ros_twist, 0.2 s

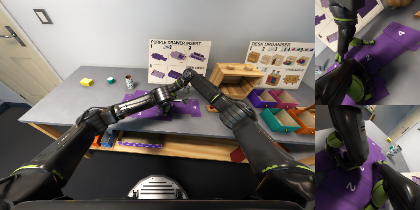R 592 -67 -6, 0 2 -100, 13 99 2, 96, tips 15 -38 104, 21 130 107, 4 133 106, -13 131 104, -30 123 86. L 484 -48 -6, -15 1 -99, -98 13 15, 0, tips 17 -30 105, 19 -31 83, 6 -43 74, -10 -40 67, -21 -39 60. Base. Head 0 48. Camera 95 0 500, 67 0 -74, 0 -100 0

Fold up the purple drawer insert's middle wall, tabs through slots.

right_twist: {linear: {x: -0.001, y: 0.001, z: -0.006}, angular: {x: 0.00, y: 0.00, z: 0.00}}
right_gripper: {position: 0.096}
right_thumb: {thumb_x: 0.004, thumb_y: 0.005, thumb_z: 0.002}
right_index: {index_x: 0.000, index_y: 0.000, index_z: 0.000}
right_middle: {middle_x: -0.003, middle_y: -0.004, middle_z: 0.005}
right_ring: {ring_x: 0.000, ring_y: 0.000, ring_z: 0.000}
right_little: {little_x: 0.000, little_y: 0.000, little_z: 0.000}
left_twist: {linear: {x: 0.043, y: -0.010, z: -0.005}, angular: {x: -0.01, y: -0.03, z: 0.00}}
left_gripper: {position: 0.000}
left_thumb: {thumb_x: 0.000, thumb_y: 0.000, thumb_z: 0.000}
left_index: {index_x: 0.000, index_y: 0.000, index_z: 0.000}
left_middle: {middle_x: 0.000, middle_y: 0.000, middle_z: 0.000}
left_ring: {ring_x: 0.000, ring_y: 0.000, ring_z: 0.000}
left_little: {little_x: 0.000, little_y: 0.000, little_z: 0.000}
cmd_vel: {linear: {x: 0.000, y: 0.000}, angular: {z: 0.00}}
head: {pan: 0.00, tilt: 0.00}
